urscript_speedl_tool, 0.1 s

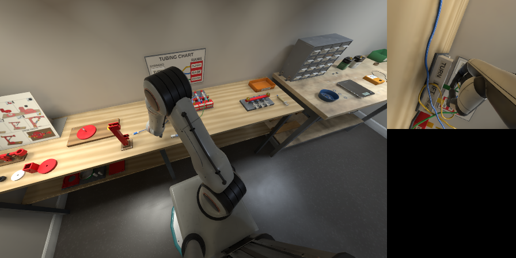R -148 658 698, 63 29 72, -74 -2 67, 0, tips 22 57 153, 26 78 157, 9 64 89, -14 61 80, -31 59 72. Base. Camera 1589, 0 81 59, 100 0 0

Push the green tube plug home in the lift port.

speedl(in_tool([-0.028, 0.021, -0.008, 0.00, 0.00, 0.00]), a=5)
rq_move(255)
set_thumb([-0.009, -0.080, 0.025])
set_index([-0.015, 0.081, 0.021])
set_middle([0.000, -0.020, 0.048])
set_ring([0.000, -0.021, 0.042])
set_little([0.005, -0.016, 0.032])
set_base([0.000, 0.000, 0.00])
